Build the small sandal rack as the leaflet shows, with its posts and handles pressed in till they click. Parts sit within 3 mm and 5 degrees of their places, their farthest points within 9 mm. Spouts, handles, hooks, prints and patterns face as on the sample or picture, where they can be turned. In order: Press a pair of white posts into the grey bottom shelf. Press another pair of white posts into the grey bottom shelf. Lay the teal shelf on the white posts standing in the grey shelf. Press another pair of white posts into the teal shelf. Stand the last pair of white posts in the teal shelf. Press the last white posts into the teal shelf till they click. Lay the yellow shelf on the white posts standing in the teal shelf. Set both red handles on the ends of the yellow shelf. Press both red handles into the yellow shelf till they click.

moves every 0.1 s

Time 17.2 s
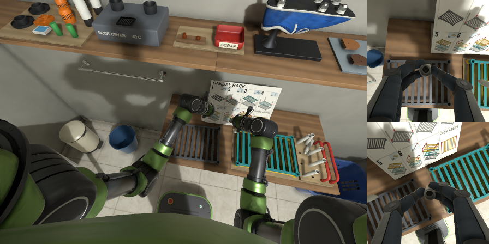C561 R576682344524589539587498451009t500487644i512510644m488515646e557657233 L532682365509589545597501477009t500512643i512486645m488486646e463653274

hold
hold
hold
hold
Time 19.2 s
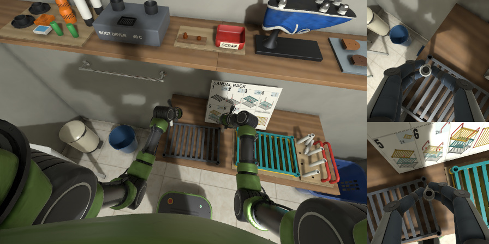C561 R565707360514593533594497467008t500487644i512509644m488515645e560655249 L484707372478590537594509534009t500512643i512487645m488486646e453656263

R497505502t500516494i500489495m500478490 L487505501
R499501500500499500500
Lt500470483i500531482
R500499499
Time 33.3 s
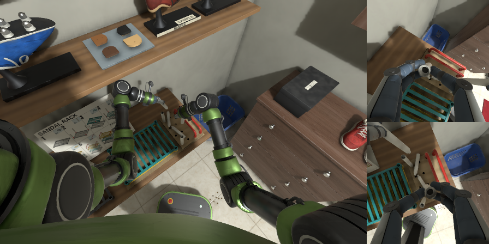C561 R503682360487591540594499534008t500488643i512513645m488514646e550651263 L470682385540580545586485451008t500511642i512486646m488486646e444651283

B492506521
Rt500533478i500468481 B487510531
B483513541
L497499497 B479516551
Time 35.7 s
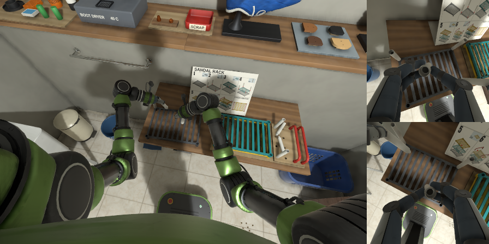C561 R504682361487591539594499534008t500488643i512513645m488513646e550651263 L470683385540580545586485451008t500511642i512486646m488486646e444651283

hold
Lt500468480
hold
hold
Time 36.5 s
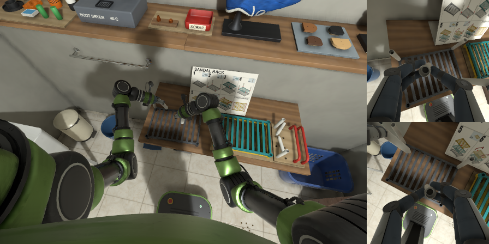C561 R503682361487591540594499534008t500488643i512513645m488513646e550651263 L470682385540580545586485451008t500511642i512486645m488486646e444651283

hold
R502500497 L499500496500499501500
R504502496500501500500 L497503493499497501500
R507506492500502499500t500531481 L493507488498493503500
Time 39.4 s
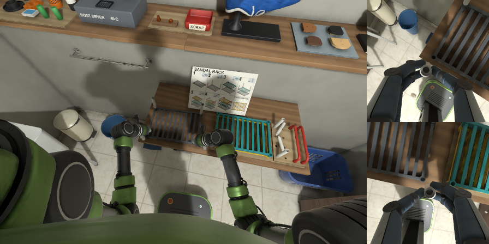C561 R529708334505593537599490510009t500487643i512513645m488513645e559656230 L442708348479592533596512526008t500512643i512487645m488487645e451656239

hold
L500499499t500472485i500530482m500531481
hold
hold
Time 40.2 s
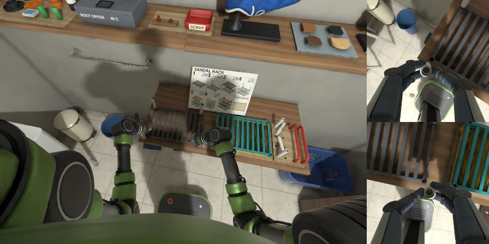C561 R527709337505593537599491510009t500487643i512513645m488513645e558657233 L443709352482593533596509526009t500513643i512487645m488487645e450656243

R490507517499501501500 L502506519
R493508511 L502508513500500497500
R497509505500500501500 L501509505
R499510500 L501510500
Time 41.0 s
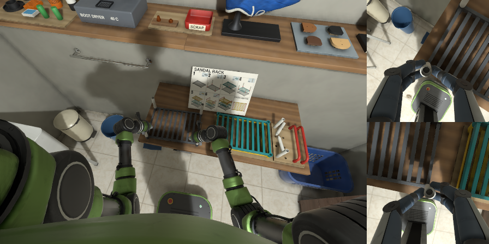C561 R525715342504593536599492509009t500487643i512512645m488513645e557657238 L444715356485593533596506526009t500513643i512487645m488487645e450657248

hold
hold
R501502499
hold
R501504499t500528485i500469481 L500504499
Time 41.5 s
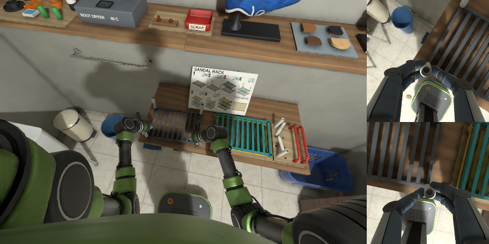C561 R525715342504593536599492509009t500487643i512512645m488513645e557656239 L444715357485593533596506526009t500513643i512487645m488487645e450656249

R500508499 L500508499
R500513499 L500513499
R500517498 L500517498
R501519499t500533477i500472485m500471484 L500519498t500466477i500528485m500529485
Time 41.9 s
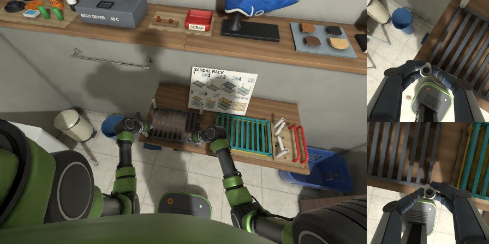C561 R524716343504593538599492509009t500487643i512513645m488513645e557657241 L443716358485593535596506526008t500512643i512487645m488486645e449657251

R501518499 Lt500466476i500529484
Rt500534477i500470484m500469484 Lt500464474i500531483m500531483
Rt500535475i500468482m500467482 Lt500464474i500532482m500533482
Rt500535475m500466482
hold
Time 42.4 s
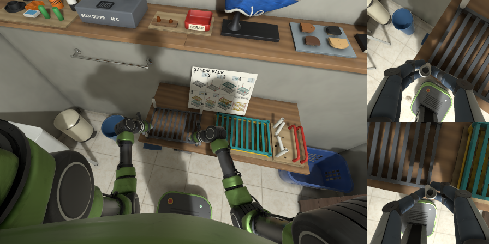C561 R524716344504592538599492509008t500489641i512513645m488514645e557657241 L443716359484592535596506527008t500511642i512487645m488485645e449657251

Rt500528483i500475488m500473488 Lt500472483i500525488m500526488
R502513499t500510496i500491497m500490497 L499515499t500490495i500509497m500510497
R502510499t500499500i500501500m500501500 L499513499t500501500i500499500m500499500
R501505499t500498500i500502500m500502500 L499510499t500502500i500498500m500498500
R501499499t500497500i500502500m500504500 L500505499t500503500i500497500m500496500
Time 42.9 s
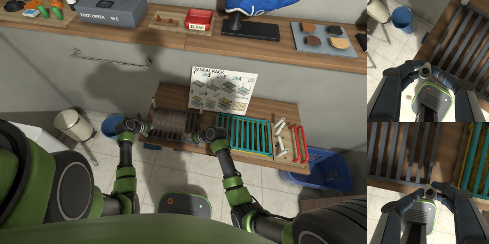C561 R525717342504593536599492509012t500486642i512516646m488515645e557656239 L444718357485593533596506526012t500514642i512484646m488484645e449657249

R501489499t500497500i500503500m500505501 L500495499t500503500i500497500m500496500
R501485497t500490502i500509500m500509501 L500491497t500510502i500491500m500492501
R501483494t500488503 L500489497t500511503i500491501m500492501
R501482491t500491503m500506501 L500490498i500493501m500494501
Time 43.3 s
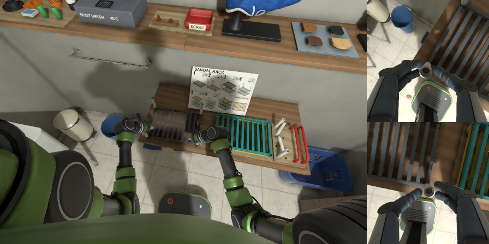C561 R525713341504593536599492509028t500478644i512522646m488522646e557656237 L443716356485593533596506526027t500522644i512478646m488477646e450656248

R502477485i500503501 L500491499
R504472480t500495501i500506501m500506501 L500492499t500502501
R512468477500501500500t500487500i500513500m500513500 L501492498
R524470479500502501500t500480500i500521500m500521500 L501491496
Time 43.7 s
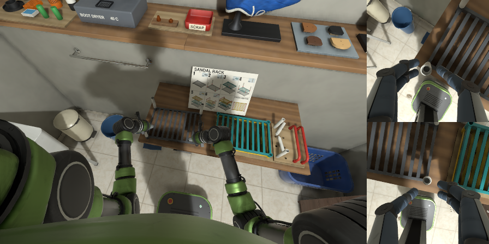C561 R526705335504593536599492509042t500470645i512529647m488529647e558657232 L443714356485593533596506526035t500526645i512475647m488475646e450656247

R539483491500504501500t500474500i500526500m500526500 L502489493
R551497504500506501500t500472500i500528500m500528500 L503486491
R559508513500507501500t500479500i500521500m500521500 L504483488
R562512518500507502500m500513499 L505480486
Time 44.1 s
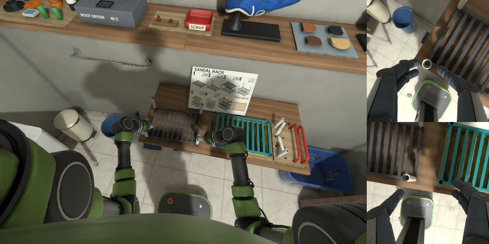C561 R541701335504593536600494503103t500439646i512559647m488559647e558656230 L444709354485593533596506526035t500527645i512475647m488475646e450656246

R562513518500507501500 L504477483501500500500
R562513519500508501500 L502475481
R562513517500508501500m500501500 L494474484502500500500
R563512518501508501500 L486476488504501499500
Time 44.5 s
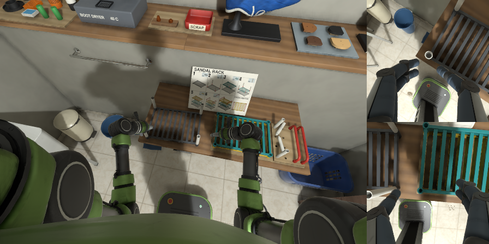C561 R562706341505593535600496495113t500435646i512564647m488564646e558657236 L445701348485593534596506526035t500527645i512475647m488475646e451656239

R562512518501507501500 L477480496505501499500
R562513518500507501500 L471485501506500499500
R561513518500507501500 L470489505506500499500
R560512518500508501500 L472492505506500499500
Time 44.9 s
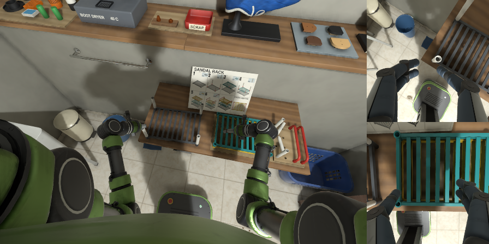C561 R583711347506593535599498487113t500435646i512564647m488565647e563656246 L436695348487591540597502526035t500527645i512475647m488475646e453656240

R554510516500507501500 L478494504505500499500
R546508513500506501500 L482495503504500500500
R534506509 L487496502
R522504505500503500500 L491497501502500500500
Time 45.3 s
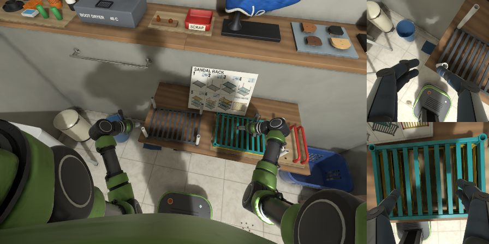C561 R600714352507594535598500480113t500435646i512564647m488565647e570653254 L429693350488589545597500526035t500527645i512475647m488475646e453656242

R512502503
hold
hold
hold
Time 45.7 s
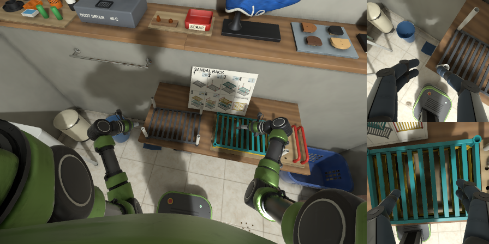C561 R603714353508594535598500478113t500435646i512564647m488565647e571653256 L428693350488588546597500526035t500527645i512475647m488475646e453656242

hold
hold
hold
R498499499
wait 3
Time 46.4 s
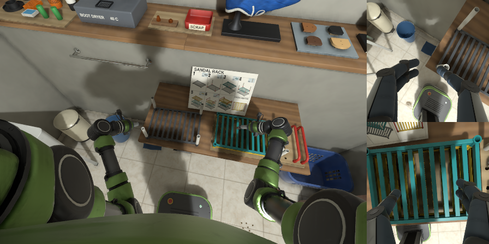C561 R603714353508594535598500478113t500435646i512564647m488565647e571653256 L428693350488588546597500526035t500527645i512475647m488475646e453656242

hold
R500504500
R501510502
R501520504501500500500
R502528507
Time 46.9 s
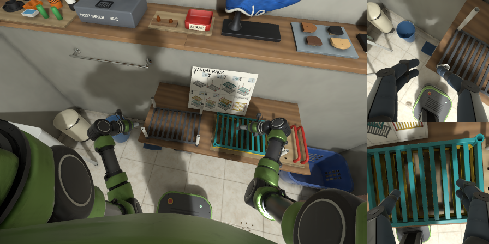C561 R603717354508593535598500478113t500435646i512564647m488565647e572653257 L428693350488588546597500526035t500527645i512475647m488475646e453656242

R501531506
R501528505
R501524503
R500521501
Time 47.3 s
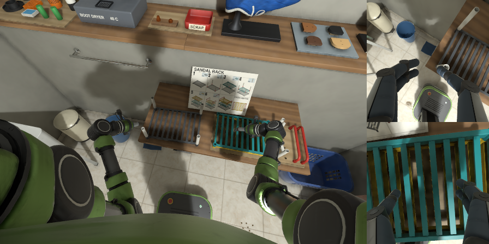C561 R603728356508593535598500478113t500435646i512564647m488565647e574651261 L428693350488588546597500526035t500527645i512475647m488475646e453656242

R500517500
R500514499
R500509499
hold
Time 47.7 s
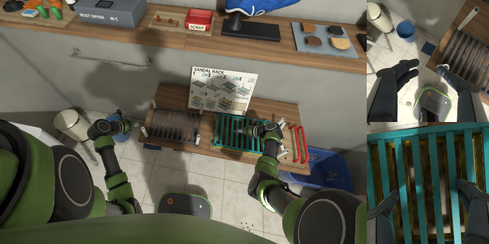C561 R603733356508593535598500478113t500435646i512565647m488565647e575650263 L428693350488588546597500526035t500527645i512475647m488475646e453656242

hold
Rt500504500i500497500m500496500
Ri500496500m500495500
Rt500502500i500501500m500495500
Rt500509501i500494501m500494501
Rt500531501i500477502m500478502
Rt500551495i500460500m500462500
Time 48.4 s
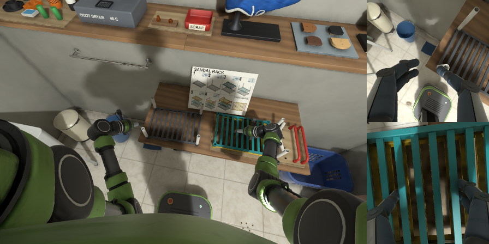C561 R603733356508593535598500478107t500438645i512563647m488561646e575650263 L428693350488588546597500526035t500527645i512475647m488475646e453656242

R500498499t500556492i500455499m500455498
R500494499t500554491i500454498m500455497
R500489499t500548494i500458499m500459499
R500484499t500543496i500462500m500464500
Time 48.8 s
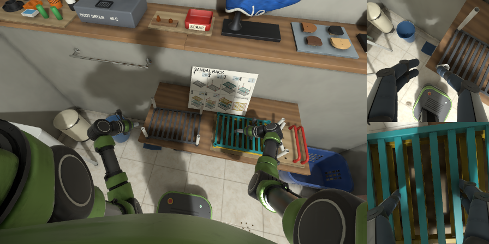C561 R603732356508593535598500478104t500441645i512563647m488560646e575650262 L428693350488588546597500526035t500527645i512475647m488475646e453656242

R499478499t500538498i500468501m500469501
R499468498t500533499i500471501m500473501
R499459498t500530500i500474501m500476501
R500450499t500527501i500476502m500479502
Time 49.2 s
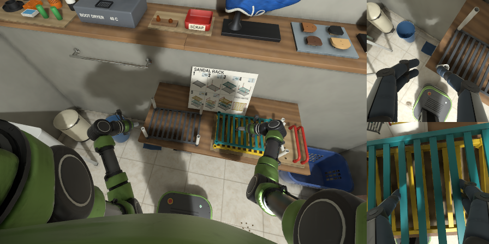C561 R603723356508593535598500478103t500440645i512563646m488558646e573652260 L428693350488588546597500526035t500527645i512475647m488475646e453656242

R500446499t500523501i500479502m500483502
R500447499t500519502i500483502m500486502
R499452499t500517502i500485502m500488502
R499463499t500517502
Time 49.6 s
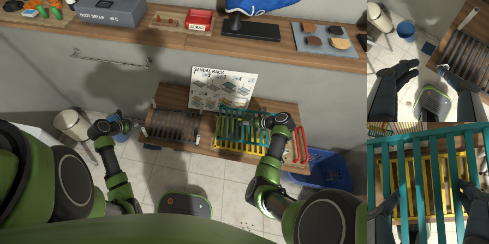C561 R603706356508593535598500478105t500439645i512563646m488559646e572652258 L428693350488588546597500526035t500527645i512475647m488475646e453656242

R499474499t500519502i500484502
R500486499t500523501i500481502m500484502
Rt500524501i500480502m500483502
R500497499i500479502
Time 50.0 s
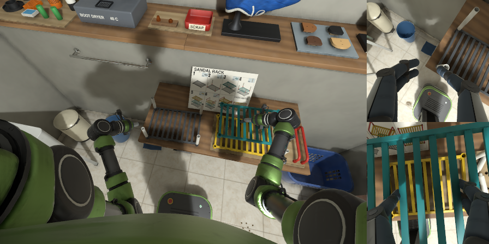C561 R603700356508593535598500478104t500440645i512563646m488559646e572652258 L428693350488588546597500526035t500527645i512475647m488475646e453656242

Ri500480502
Rt500522502i500481502m500484502
hold
R497499499t500520502i500482502m500486502
R492499500
R482499502t500522502m500485502
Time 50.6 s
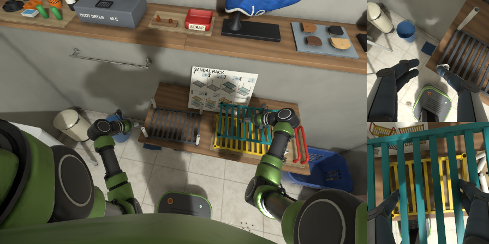C561 R602700356508593535598500478105t500439645i512563646m488559646e572652258 L428693350488588546597500526035t500527645i512475647m488475646e453656242

R469498504501499500500i500481502m500484502
R456498506t500523501
R443499508502499501500i500480502
R436499510502499501500
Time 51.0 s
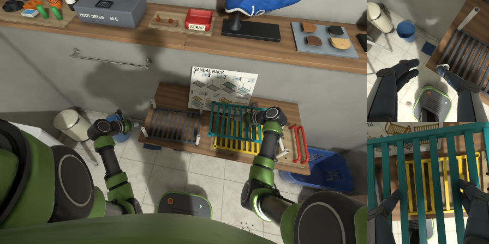C561 R587700359507593536598500479104t500440645i512563646m488559646e567653256 L428693350488588546597500526035t500527645i512475647m488475646e453656242

R432499510502499501500
R431499511502499501500
R431499510502499501500t500521502i500482502m500485502
R431499510502499501500
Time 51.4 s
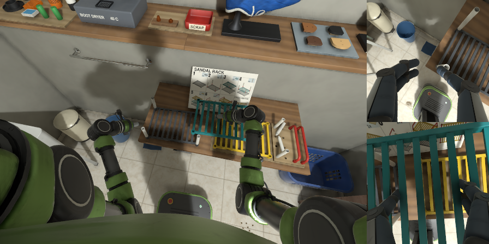C561 R564700364507592538598501480104t500440645i512563646m488559646e562654254 L428693350488588546597500526035t500527645i512475647m488475646e453656242

R430498510502499501500
R430498511503499501500
R431499510t500523501i500480502m500484502
R431499510502499501500
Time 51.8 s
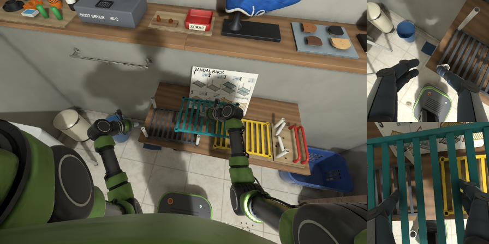C561 R541700368506591540598502481104t500439645i512562646m488559646e558654255 L428693350488588546597500526035t500527645i512475647m488475646e453656242

R431499510502499501500
R431498511502499501500
R432499510502499501500
R435498509502499501500t500521502i500481502m500485502
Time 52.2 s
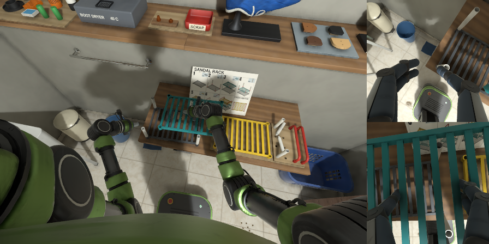C561 R518700372506591542598502482104t500440645i512563646m488559646e552652261 L428693350488588546597500526035t500527645i512475647m488475646e453656242

R442498508502499501500
R454498506
R468498504501499501500
R481499502t500523501m500484502
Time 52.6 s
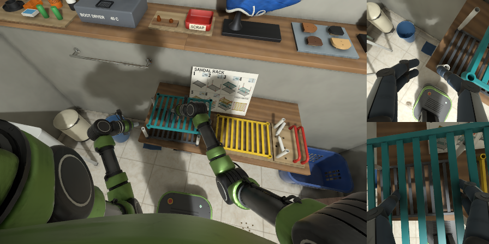C561 R503700375505590543598503482104t500439645i512562646m488559646e547650266 L429693350488588546597500526035t500527645i512475647m488475646e454656242

hold
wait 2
R501498498
Rt500521502m500485502
R500498499
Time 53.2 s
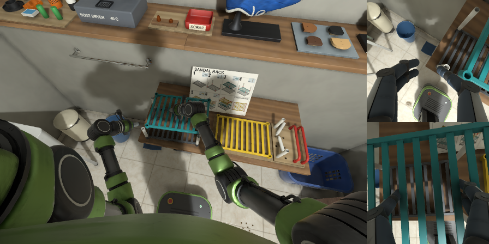C561 R501700375505590543598503483104t500440645i512563646m488559646e546650267 L428693350488588546597500526035t500527645i512475647m488475646e454656242

R497499499
R492501500501500501500
R485503501t500523501
R480505503502500501500
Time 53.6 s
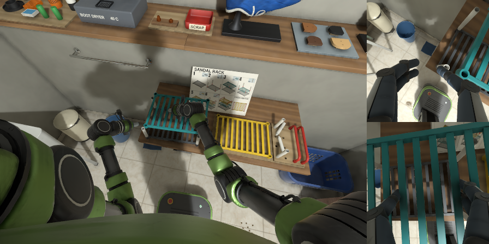C561 R499701376504590544598504483104t500439645i512562646m488559646e545649267 L428693350488588546597500526035t500527645i512475647m488475646e454656242

R480507502
R485507502
R491508500
R496508499t500521502
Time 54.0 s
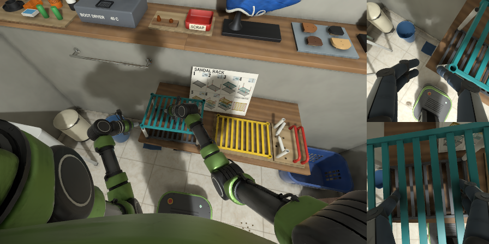C561 R493704377504589545598504483104t500440645i512563646m488559646e543648270 L429693350488588546597500526035t500527645i512475647m488475646e454656242

R499508499
R501509499
R501509499
R501508499t500523501
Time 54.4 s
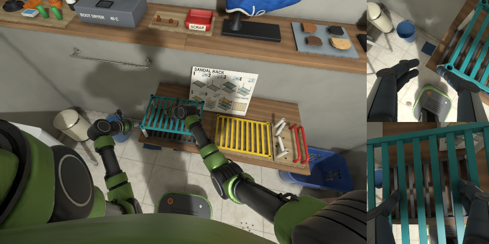C561 R493707377504589545598504483104t500439645i512562646m488559646e542648270 L428693350488588546597500526035t500527645i512475647m488475646e454656242

R501505499
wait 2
Rt500521502
hold
Rt500520502i500482503m500486502
Rt500510501i500491501m500493501
Rt500501500i500500501m500500501
R501499499t500499500i500502500m500501500
